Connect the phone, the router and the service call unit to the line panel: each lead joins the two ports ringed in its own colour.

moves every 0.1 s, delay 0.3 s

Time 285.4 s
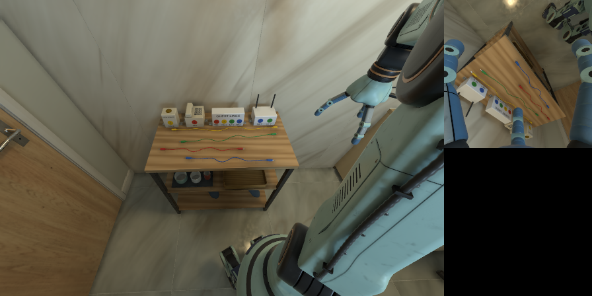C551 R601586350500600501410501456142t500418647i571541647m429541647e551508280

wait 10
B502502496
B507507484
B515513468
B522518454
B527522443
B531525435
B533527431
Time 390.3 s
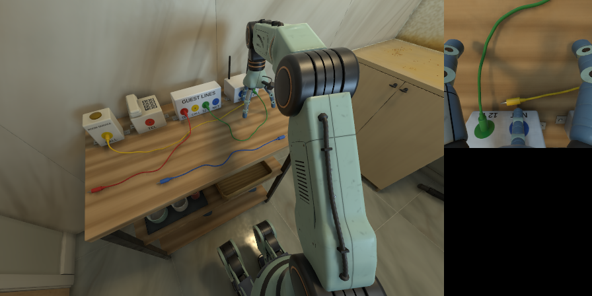C551 R535606395507599487400507505142t500418646i571541647m429541646e539536317

R506499483
R507499477
R507499474
R506499473
R504500475
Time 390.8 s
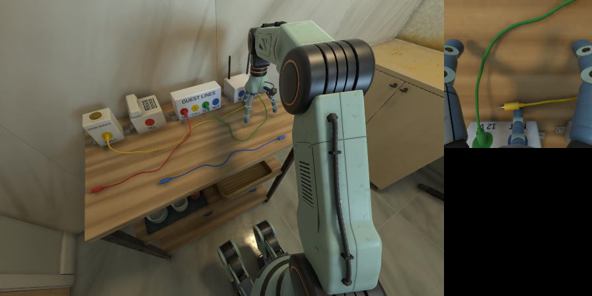C551 R538606388506599487400507505142t500418646i571541647m429541646e540530310

R503500477
R501500483
R500499490
R500500495
hold
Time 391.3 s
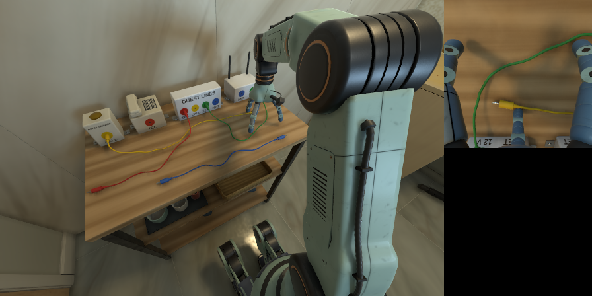C551 R540606375506599488400507505142t500418646i571541647m429541646e540521300

R500500500
hold
hold
hold
R500493500t500512500i490494500m511493500
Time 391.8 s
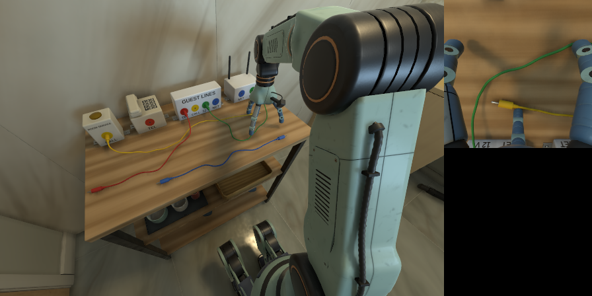C551 R540606374507599487400507505142t500418646i571541647m429541646e540520299

R500486501500501500500
R500480503501505500500t500511500i491495500m510494500
R499477506501509499500t500507500i491495500m510494500
R498480508502513499500t500506500i491495500m510494500
R498486509503516499500t500505500i491495500m510494500
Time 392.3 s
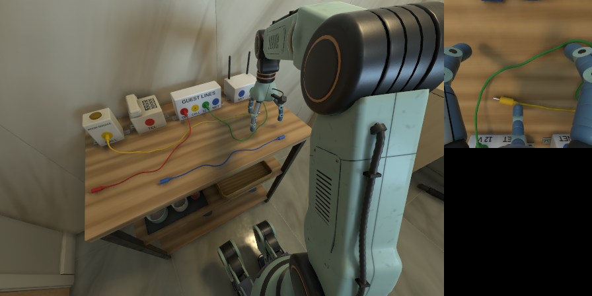C551 R540599375506599488401507510123t500431647i560535647m440534647e541520298

R498490510503517499500t500506500i491495500m510494500
R498494511503518499500t500507500i491495500m510494500
R498498511503518499500t500508500i490494500m510494500
R498500510502518499500t500508500i490494500m510494497
R498501510502518500500t500508500i490494496m511494493
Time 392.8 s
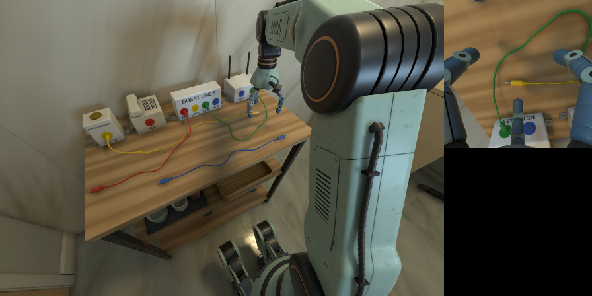C551 R538593380505599491408508537097t500439647i548528647m454526647e541521299

R498502510503518500500t500508500i490494491m510494489
R499502510503518500500t500508500i490494488m511494489
R498503510503518500500t500511494i490494489m509495492
R498503510503518500500t500512491i490495493m509495496
R498503510503518500500t500511489i491495497m507496499
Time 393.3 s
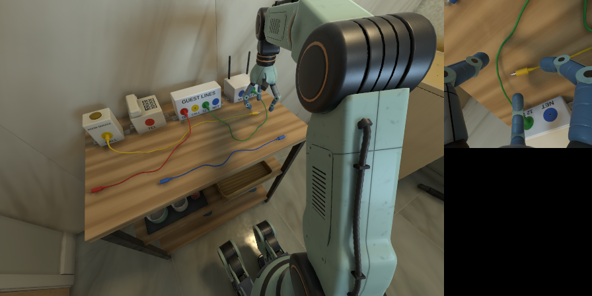C551 R537594385503600494426506567063t500452647i532518639m471517636e541523303

R498504510502518500500t500513490i495497499
R498505510502517500500t500510494i497498500m502499500
R499505508502515501500t500508497
R499505506502512501500t500505499i499499500
R499505504501508500500t500500502m501500500
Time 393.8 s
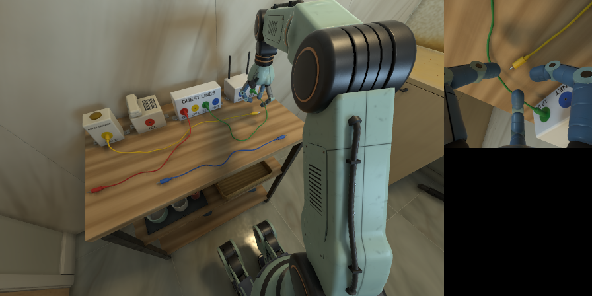C551 R536596391501600498453503588035t500471633i521512632m480511633e541526306

R499504503500505500500t500497501i494497497m505497497
R500502501t500502500i499500500m500500499
R500501500m499500500
hold
Ri502501501
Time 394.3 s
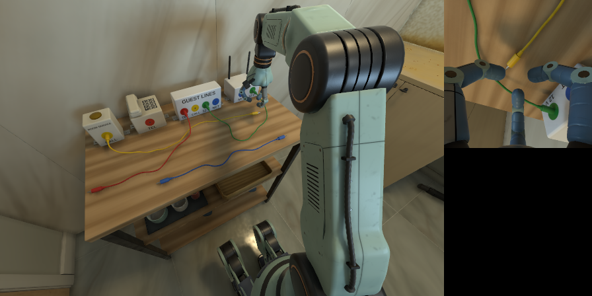C551 R536598393500600499466501594029t500474633i518511631m482510631e541527308

R500501500
R499507499
R498515498501501500500
R497525498
R497531498500501500500
R498528498
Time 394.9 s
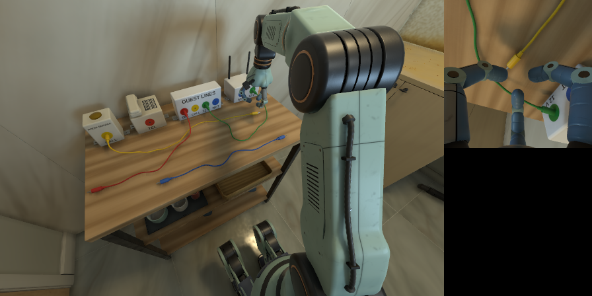C551 R535601393500600500466501594030t500477633i520512633m480511632e541527307

R500518499
R500509500
R500503500
hold
hold
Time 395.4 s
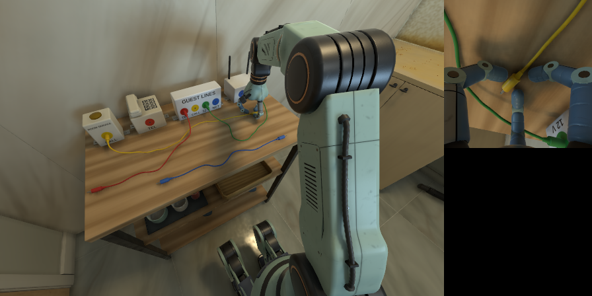C551 R535613392500600500467501594030t500477633i520512632m480511632e540528309

Rt500505500i496498500m504498500
hold
Rt500505500i496497500m504498500
Rt500504500i496497500m504498500
Rt500504500i496497500m504498500
Ri496498500m504498500
Rt500499500i499500500m500499500
